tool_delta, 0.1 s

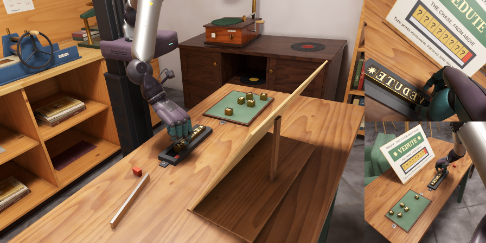R -49 478 756, 0 100 0, 80 0 -60, 20, tips 15 22 124, 15 71 125, 6 43 74, -10 40 66, -21 39 59. Base. Camera 528, -4 48 87, 100 9 0

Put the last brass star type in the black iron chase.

R550509479500500499499t500500500i500500500m500501499r500500500l500500500
